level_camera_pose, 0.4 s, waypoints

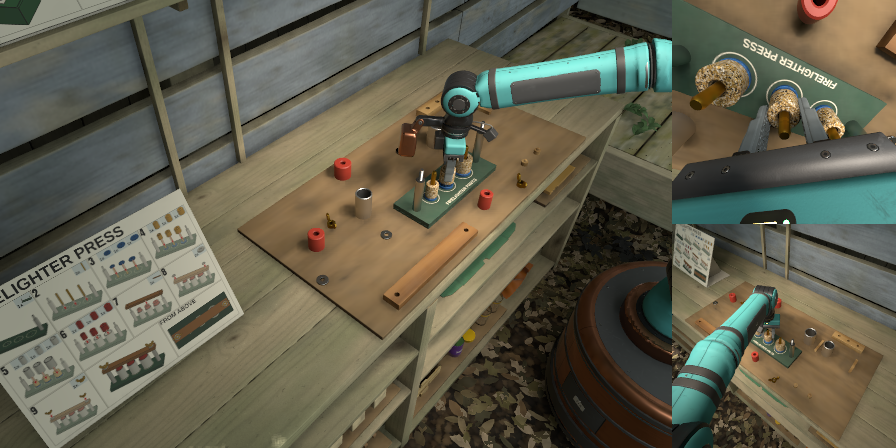R 282 884 1083, 0 100 0, -9 0 -100, 36. Camera 960, 0 70 71, 100 0 0
R571721521500600500491500400036

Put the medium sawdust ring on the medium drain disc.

R571723521500600500491500400027
